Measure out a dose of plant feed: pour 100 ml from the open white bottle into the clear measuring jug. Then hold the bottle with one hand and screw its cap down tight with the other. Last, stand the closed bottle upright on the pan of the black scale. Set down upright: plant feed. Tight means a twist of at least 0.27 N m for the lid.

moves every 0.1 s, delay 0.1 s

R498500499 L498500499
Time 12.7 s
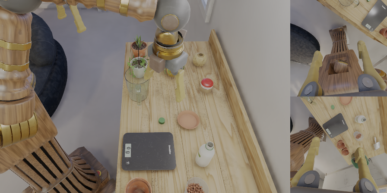C551 R513610347500600501571501430100e434545350 L439600411500600501572501430100e360543412

L499501498499500498500
L501505498498501496500e510508518
L503512496497504491500e505506523
L506521494496507486500e501505527
R500504498501501498500 L509529492496509483500e498505528
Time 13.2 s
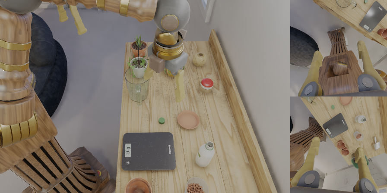C551 R513610347500600500571501430100e434545351 L440603410506600498570495429100e358542414

R504511496503502496500 L510534491496511481496
R511525494505504491500 L512537490497512480500
R519539492508506487500 L512539490498512480500
R525550490510508483500 L513540490498513481500
R527554488511510481496e528509493 L513541490499513481500
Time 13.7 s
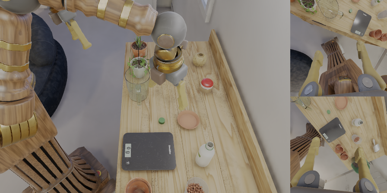C551 R517619346510599506568498427100e435544349 L445618407531595491553475419096e354542421

R529556487512510480500e533509487 L514542489499514481500
R529556487512510480496e539510476 L513543489500514481496
R529556487512510480500e547510457 L513545488502515482500
R528556486511511480500 L514546488503515482495
R526553485511510481500 L514545487504514483500
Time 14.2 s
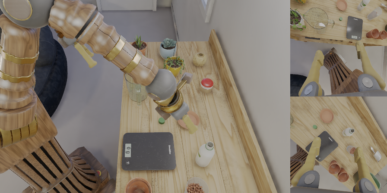C551 R530643342538590519556494417096e445544337 L451637403551584482528464411090e358545426

R523550485510510483500 L512543488504512484500
R520542487509508484500e553562397 L510538488505511486500
R513528491506506489500e538553439 L507526491504507490500e530524506
R507512496e524532480 Le519520517
Re516513506
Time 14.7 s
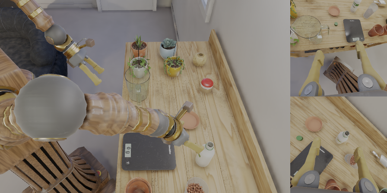C551 R539661337558578524545494411096e462560291 L456653399563574477506466406090e372551420

Le506515530
R498499498500500499500
R499499497 Le505516531
hold
R501502496501501498497e514507514 L500503498501501499500e508518528
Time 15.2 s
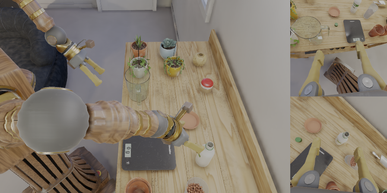C551 R539662337560577524544493411096e463563287 L456653400564573477506466406090e372553424

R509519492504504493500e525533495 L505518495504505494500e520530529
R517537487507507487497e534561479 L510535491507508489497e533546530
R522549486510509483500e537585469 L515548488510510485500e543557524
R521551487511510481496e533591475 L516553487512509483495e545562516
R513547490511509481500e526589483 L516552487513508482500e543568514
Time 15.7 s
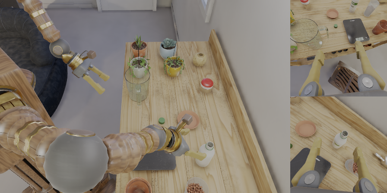C551 R545674335571566525537495407088e470578279 L460665398570567477494474404085e380563431

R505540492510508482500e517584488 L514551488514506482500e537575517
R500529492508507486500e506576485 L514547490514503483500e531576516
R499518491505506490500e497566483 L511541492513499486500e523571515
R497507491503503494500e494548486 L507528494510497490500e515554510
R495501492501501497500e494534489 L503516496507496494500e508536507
